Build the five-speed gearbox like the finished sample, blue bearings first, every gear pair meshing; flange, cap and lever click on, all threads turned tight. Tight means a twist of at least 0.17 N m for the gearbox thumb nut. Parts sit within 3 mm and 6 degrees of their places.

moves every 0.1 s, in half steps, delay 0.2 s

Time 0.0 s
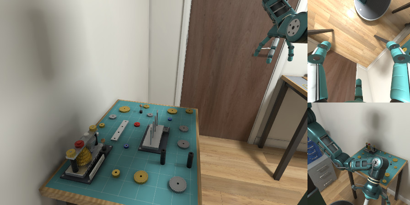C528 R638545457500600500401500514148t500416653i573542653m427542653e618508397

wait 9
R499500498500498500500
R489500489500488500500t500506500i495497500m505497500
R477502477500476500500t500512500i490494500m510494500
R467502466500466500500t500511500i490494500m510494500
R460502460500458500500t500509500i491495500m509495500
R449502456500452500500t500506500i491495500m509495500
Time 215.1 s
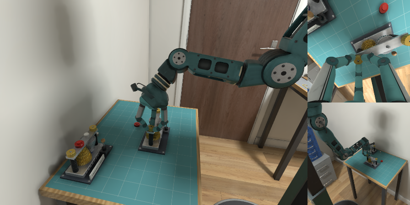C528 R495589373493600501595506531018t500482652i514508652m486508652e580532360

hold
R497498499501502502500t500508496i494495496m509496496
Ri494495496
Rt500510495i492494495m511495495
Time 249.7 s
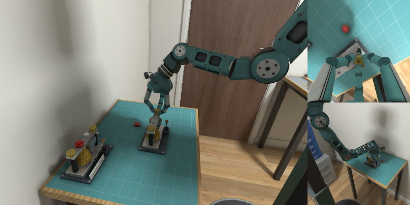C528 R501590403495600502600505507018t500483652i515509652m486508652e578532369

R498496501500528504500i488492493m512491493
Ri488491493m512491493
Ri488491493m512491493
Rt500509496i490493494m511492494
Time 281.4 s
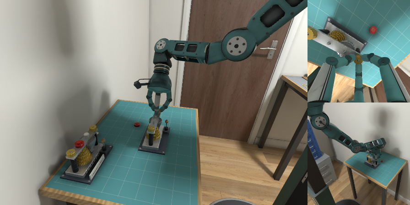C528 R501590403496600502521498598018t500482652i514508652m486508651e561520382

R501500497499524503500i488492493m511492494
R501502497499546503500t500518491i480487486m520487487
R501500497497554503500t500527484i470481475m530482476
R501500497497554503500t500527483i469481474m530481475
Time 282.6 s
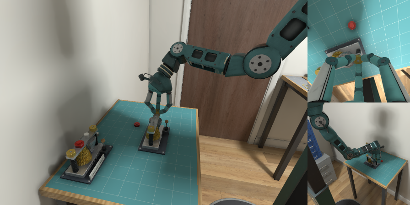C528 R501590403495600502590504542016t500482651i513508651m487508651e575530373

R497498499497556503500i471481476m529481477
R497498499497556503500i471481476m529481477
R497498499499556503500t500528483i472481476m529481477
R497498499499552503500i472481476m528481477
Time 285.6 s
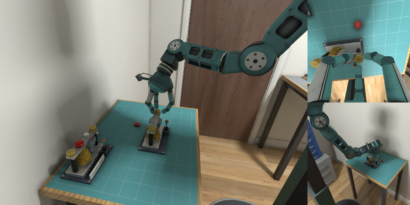C528 R501589403494600503575502566034t500475653i522512653m478513653e571527376

R500498500507392497500
R500498500507392497500
R498498501507394495500
R497500499505394496500
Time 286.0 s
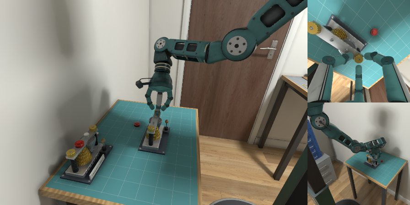C528 R501589403493600503505498600034t500475653i522512653m478513653e558518383

R499500498506392498500
R499500498507392497500
R499498498507392497500
R499498498507392497500
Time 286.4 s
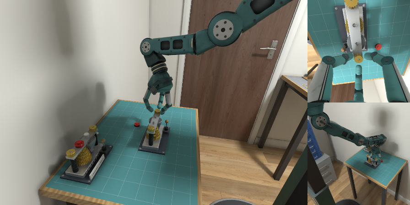C528 R501589403493600502425494566034t500475653i522512653m478513653e547509384

R502500499507392497500
R502502499507394497500
R500500500507394497500
R500500500507392497500
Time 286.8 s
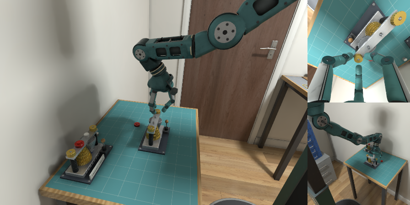C528 R501588403493600502401494492034t500475653i522512653m478513653e546512377

R502500499507394497500
R501500497507392497500
R502500499507396497500
R502500499506432498500
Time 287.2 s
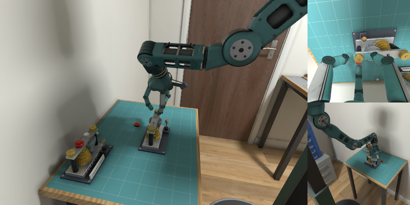C528 R501588403494600502435497424034t500475653i522512653m478513653e555521369

R502500499502474499500
hold
hold
hold
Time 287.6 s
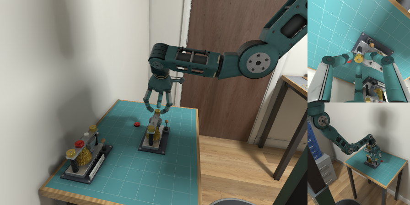C528 R501588403494600502481501402034t500475653i522512653m478513653e564527365

hold
R502488499
R500480500
R500484500
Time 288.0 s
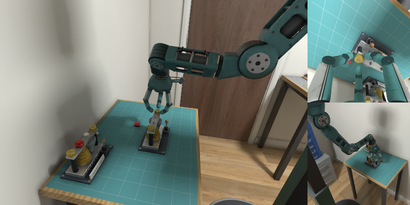C528 R501588403494600502480501402034t500475653i522512653m478513653e564527365

hold
hold
hold
R502500499
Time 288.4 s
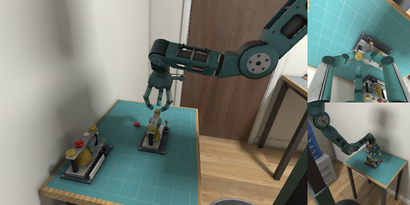C528 R501585403494600502480501402034t500475653i522512653m478513653e564527365

R504500500 B502500500
R508500499 B504500500
R510500498 B505500500
R512500497 B507500500
R516500498 B509500500
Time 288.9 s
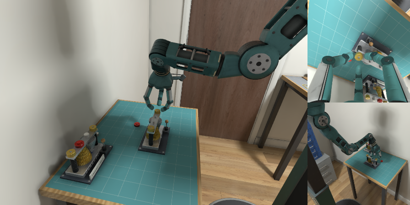C528 R501585403494600502480501402034t500475653i522512653m478513653e564527365

R520500496 B510500500
R522502495 B511500500
R524500495 B513500499
R528500495 B514500499
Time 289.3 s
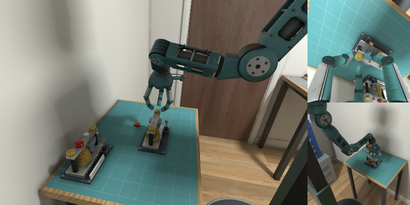C528 R502585403494600502480501402034t500475653i522512653m478513653e564529365

R530500494 B515500500
R532502493 B516500500
R532502493 B516500500
R530500494 B516500500
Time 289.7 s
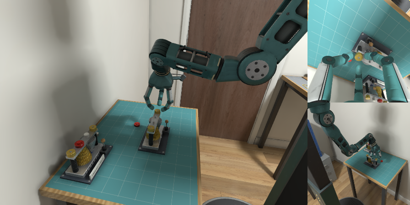C528 R502585403494600502480501402034t500475653i522512653m478513653e564531365

R533500495 B516500500
R534500494 B517500499
R534500493 B517500499
R530500494 B516500500
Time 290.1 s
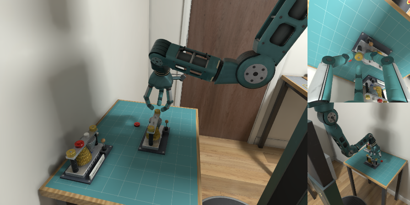C528 R502585403494600502480501402034t500475653i522512653m478513653e564534364

R530500494 B515500500
R528500495 B514500500
R528500495 B513500500
R524500495 B512500500
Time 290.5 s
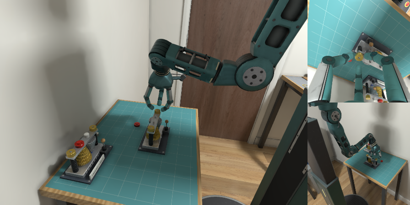C528 R502585403494600502480501402034t500475653i522512653m478513653e564535364

R522500495 B511500500
R518500497 B509500500
R514500497 B508500500
R512500497 B506500500
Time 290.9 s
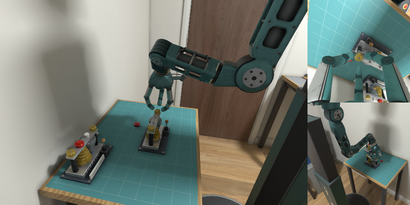C528 R502585403494600502480501402034t500475653i522512653m478513653e564536363

R510500498 B504500500
hold
hold
hold
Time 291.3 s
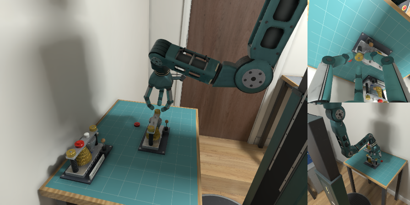C528 R502586403494600502480501402034t500475653i522512653m478513653e563536363

hold
R500498500
Re498512501
Re496522502
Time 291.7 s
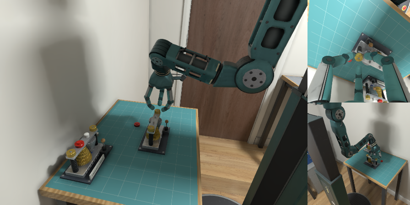C528 R502586403494600502480501402034t500475653i522512653m478513653e564536363

Re494528502
Re493532503
Re493536503
Re491538504
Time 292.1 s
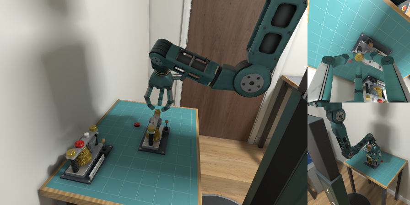C528 R502585403494600502480501402034t500475653i522512653m478513653e563540363

Re489540505
Re485540506
Re485538506
Re485536506
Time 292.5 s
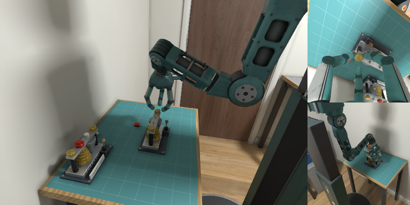C528 R502585403494600502480501402034t500475653i522512653m478513653e561548364

Re485534506
Re485530506
R500502500e489524505
Re493518503
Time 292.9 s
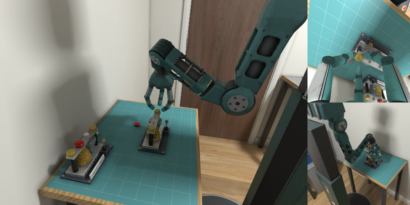C528 R502585403494600502480501402034t500475653i522512653m478513653e558556365

hold
hold
hold
hold
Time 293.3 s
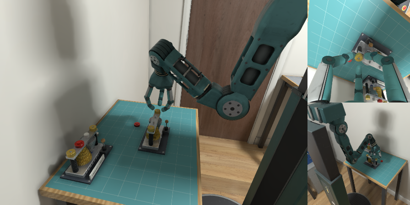C528 R502585403494600502480501402034t500475653i522512653m478513653e556560365

R483492496500496500500t500504500i497498500m503498500
R465486493500490500500t500509496i489494495m511494495
R434500486501482497500t500503500i498499500m502499500
R408522482501478497500
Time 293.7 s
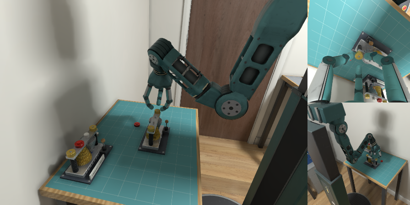C528 R500584403494600502482501402031t500477653i520512653m479512653e555560366

R393534477500476500500m496502502
R391534478500476500500
R393534477500476500500
R394534479500476500500
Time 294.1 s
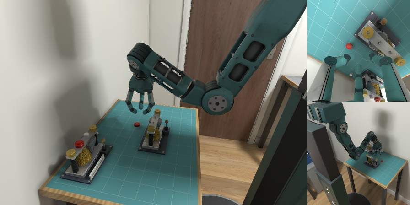C528 R480589399496600502498502400027t500478653i519511652m481511652e544557367

R393534477500476500500
R393534477501476502500
R394536479501476502500
R398536479500478500500
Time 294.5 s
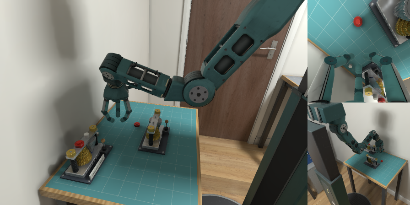C528 R458596394497600501516502401028t500478653i519511652m481511652e529550367

R429538486500482500500
R462538492499488503500
R486526497499494503500
R496508500
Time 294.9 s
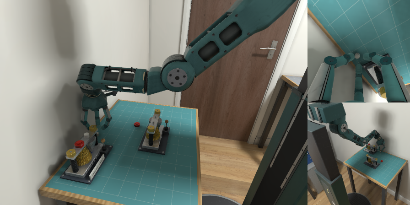C528 R440604390498600501530501405028t500478653i519511652m481511652e513538366

hold
hold
hold
hold
